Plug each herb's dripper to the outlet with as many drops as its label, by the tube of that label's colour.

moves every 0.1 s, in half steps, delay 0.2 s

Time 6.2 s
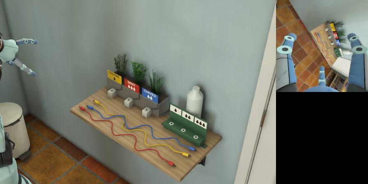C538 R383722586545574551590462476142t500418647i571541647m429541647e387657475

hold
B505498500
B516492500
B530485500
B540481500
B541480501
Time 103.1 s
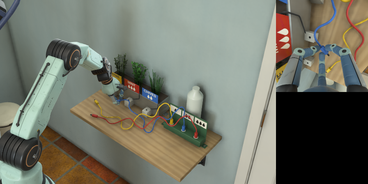C538 R475808625529594518417534455015t500485646i516509647m488507645e431694552

R527486488467508471500t501507497i487490492m506501499
R526488489466508462500t501508496i486489491m507500498
R529490488471508455500t501509496i485488490m508499497
R530490487475504450500
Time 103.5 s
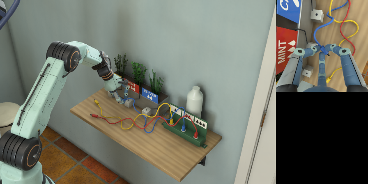C538 R481805622545589496421537452014t500486646i516508646m489507645e429698556

R530492485481500446500t501509496i486489491
R530496485490496446500t501509496
R530500485497490446500
R530502485503482447500
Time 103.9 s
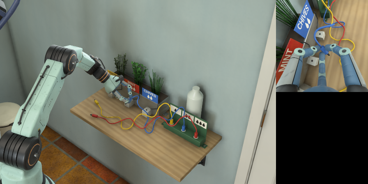C538 R489802618573566481436555446013t500486646i516508646m490506645e425707563

R531504483510478450500t501508496m506500497
R529506482517474455500t501507496i487490492m504501498
R530506485520470458500t501508496i485489491m506500498
R530506487524466464500t501508496m506500498
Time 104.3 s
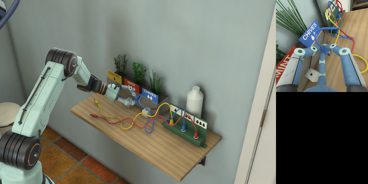C538 R496802615594534494469576443013t500486646i516508646m490507645e424711566

R530508487525462472500t501508496i485489490
R530510491525464478500t500509496i485492493m510493494
R528512497523468486500
R526514505517476492500
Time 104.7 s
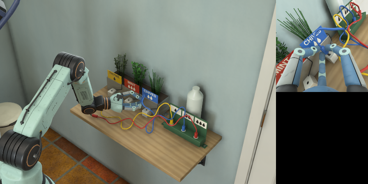C538 R503803612597509523502589454013t500486645i516508646m489507645e431716565

R526514511511484494500t500506497i488492494m506499497
R516510509t500504498i490492495m504501499
hold
R499500502500498500500
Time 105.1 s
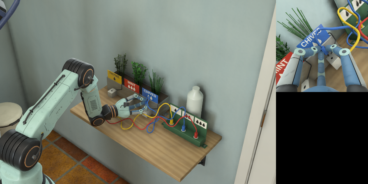C538 R509805614592500538514593466010t500487645i515511647m492501643e440723563

Rt500505498
hold
hold
R499504497496500500500
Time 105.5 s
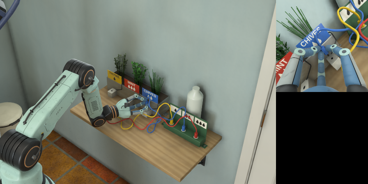C538 R508806614592500539515593466010t500487645i515511647m491502643e440723563

R498510495493500501500
R498512495490500502500
R499512497490500502500
R502512501495500502500
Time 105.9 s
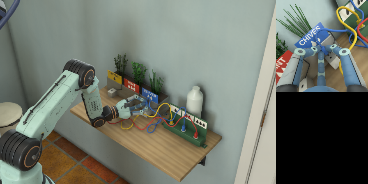C538 R508807613592502539514592463010t500487645i515511647m491502643e440723563

R505510504
R505508504
R503506503
R501506503
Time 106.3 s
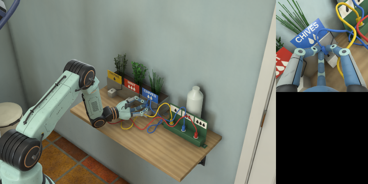C538 R509809614592504539513590459010t500487645i515510647m491502643e441724563

R502510501t500507497i488493494m505500498
R500514500t500508496i487493493m506500497
R501518498t500510495i485493492m506500497
hold
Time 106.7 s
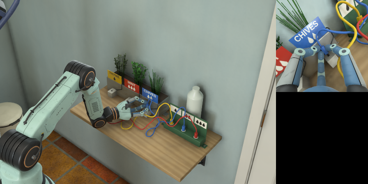C538 R509810614592504539513591460010t500486646i516509647m492500643e441725563

R500508500t500507496i486494493m507501497
Rt500506498i487495494m508500497
hold
hold
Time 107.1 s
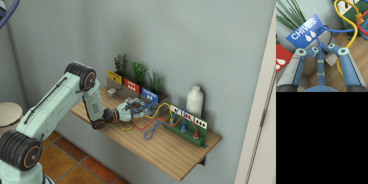C538 R509812614592504539513590459005t500491644i514505645m492500643e441727563

R500498500t500505497
R502494501
R502486501
R502482501t500504498i489496494m507500497
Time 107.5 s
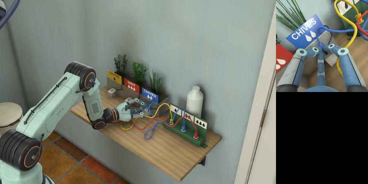C538 R509812614592504539513590459005t500491644i513505646m492500643e441727563

R500488500t500506497i490496495m508498496
hold
Rt500499503i502502504m498503504
Rt500500503i502501504m499502504
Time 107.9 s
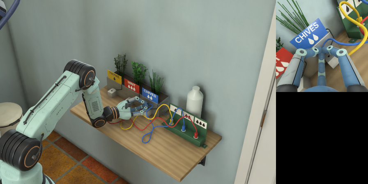C538 R509809614592505539513590459000t500492644i506503643m494502643e441724563

Rt500501502i500500503
Rt500505500i497498501m503499501
Rt500495500i505503500m495503500
R494496498498500504500t500487500i511506500m490506500
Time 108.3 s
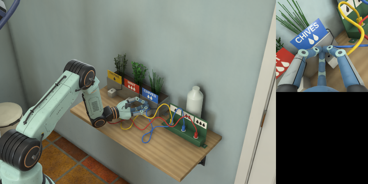C538 R509809614592504539513590459001t500492647i508505647m492504647e441724563

R489494495497500507500t500487499
R483488493495500513500
R482486492492500518500i504502500
R480482491488502523500m498501500
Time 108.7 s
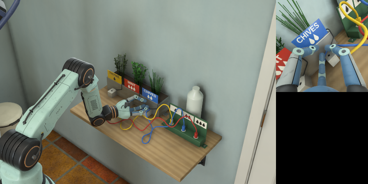C538 R507808613592509539509590458021t500480647i516509647m484509647e440721562

R481482490486502529500
R484484491487500529500
R487488495489500526500
R493494497494500515500
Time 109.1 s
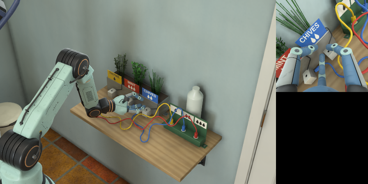C538 R503805611588529537493587451026t500479646i518511647m482510647e436708558

hold
hold
hold
hold
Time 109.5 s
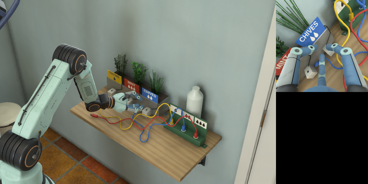C538 R501804611585538536485584447026t500479646i519511647m482511647e435701555

hold
hold
hold
hold
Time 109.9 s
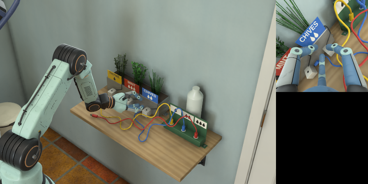C538 R501804611585538536485584448026t500479646i519511647m482511647e435701555

R496502500493498506500
R493506501486494512500
R493508501480492516500
R494506499477490518500
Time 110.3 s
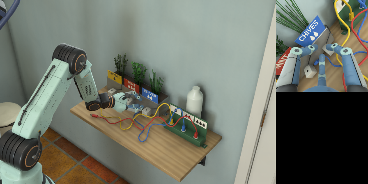C538 R500805611583543535482580443026t500479646i519511647m482511647e435699554

R494506499476490520500
R493506501474490521500
R493508501472490521500
R493506501472488521500
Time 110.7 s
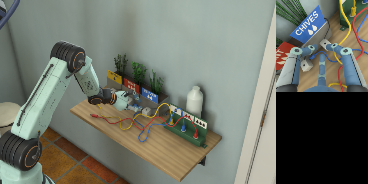C538 R499807611573561532476566428026t500479646i519511647m482511647e435694550

R493506501470488520500
R495506502471488518500
R495508502471490518500
R493508501471490516500
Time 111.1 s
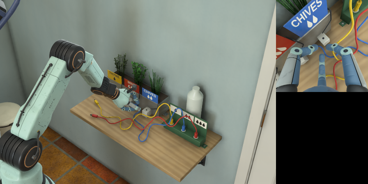C538 R497809611562575524475548416026t500479646i519511647m482511647e435692548

R491508501474490515500
R491508501477490514500
R493508501480492511500
R493508501483494508500
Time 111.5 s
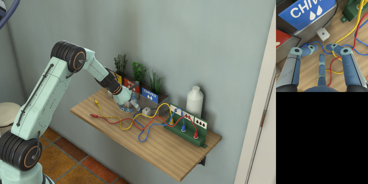C538 R495811611550586512478526406026t500479646i519511647m482511647e436694550

R493506501
hold
hold
hold
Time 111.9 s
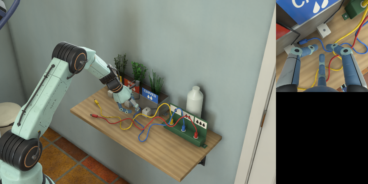C538 R494812612547588507480518404026t500479646i519511647m482511647e436696551

R504510502
R507518503
R512522503
R512520503
R510520502
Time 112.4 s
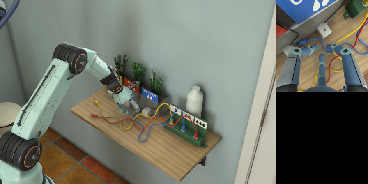C538 R495814612547588507480518404026t500479646i519511647m482511647e437699552

R507514503
R504508502
hold
hold
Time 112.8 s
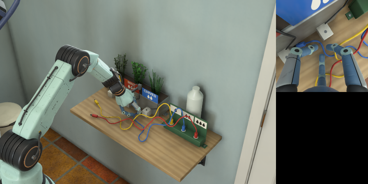C538 R497818612547588507480518404026t500479646i519511647m482511647e438701553

hold
Rt500504500i495498500m505497500
hold
Rt500504501i495497500m505497500
Rt500504501i495497500m505497500
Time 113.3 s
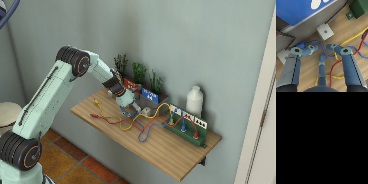C538 R497818612547588507480518404025t500480646i518510647m482510647e438702553

Rt500505500i495497500m505497500
Rt500506500i495497500m505497500
Rt500506499i494497499m506497499
Rt500506500i494497499m506497499
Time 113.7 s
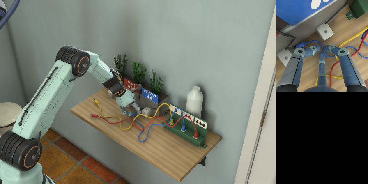C538 R497818612547588507480518404012t500485647i512507647m488507647e438701553

Rt500505500i493497499m507497499
Rt500505500i493497499m507497499
Rt500506499i491496498m504498498
Rt500507499i495498497
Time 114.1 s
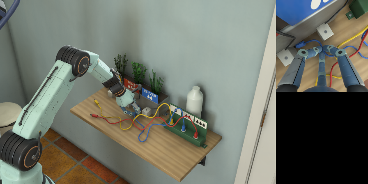C538 R497818612547588507480518404004t500492647i511505649m491505649e438701553

Rt500504498i492497496m506497497
Rt500505497i488494494m511495495
Rt500508495i484491491m515492492
Rt500510494i481490489m516491491
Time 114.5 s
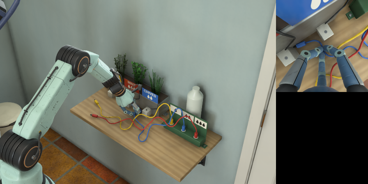C538 R497818612547588507480518404001t500495648i510506649m492505648e438702553

hold
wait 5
R491494492
R483490484
R474486480
